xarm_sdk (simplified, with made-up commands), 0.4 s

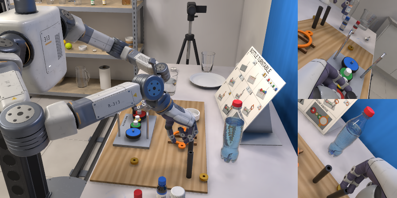R 620 -239 152, 0 0 -100, 95 32 0, 21, tips 15 28 124, 24 65 125, 6 65 125, -10 40 66, -21 39 60. L 422 68 83, -76 -49 -43, -58 80 12, 6, tips 16 -32 124, 16 -61 125, 6 -45 63, -10 -43 56, -22 -42 51. Camera 632 -1004 689, -13 88 -46, 99 14 0
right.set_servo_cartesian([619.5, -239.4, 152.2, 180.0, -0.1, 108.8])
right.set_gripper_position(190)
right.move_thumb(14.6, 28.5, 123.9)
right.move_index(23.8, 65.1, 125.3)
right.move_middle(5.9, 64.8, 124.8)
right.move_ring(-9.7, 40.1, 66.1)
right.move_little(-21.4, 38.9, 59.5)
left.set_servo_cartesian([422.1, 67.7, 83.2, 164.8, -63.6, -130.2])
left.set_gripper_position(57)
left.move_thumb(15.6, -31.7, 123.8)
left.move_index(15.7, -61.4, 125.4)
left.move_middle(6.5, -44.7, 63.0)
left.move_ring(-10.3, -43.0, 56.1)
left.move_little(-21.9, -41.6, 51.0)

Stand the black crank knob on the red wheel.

right.set_servo_cartesian([619.7, -239.6, 152.3, 180.0, -0.1, 108.8])
right.set_gripper_position(192)
right.move_thumb(14.8, 29.1, 124.0)
right.move_index(23.8, 64.9, 125.3)
right.move_middle(5.8, 64.8, 124.8)
right.move_ring(-9.7, 40.2, 65.7)
right.move_little(-21.2, 38.9, 59.6)
left.set_servo_cartesian([422.0, 67.7, 84.1, 164.6, -63.6, -130.1])
left.set_gripper_position(66)
left.move_thumb(15.6, -29.4, 123.9)
left.move_index(15.7, -63.4, 125.4)
left.move_middle(6.4, -44.2, 63.7)
left.move_ring(-10.7, -42.6, 55.6)
left.move_little(-21.2, -40.7, 51.8)
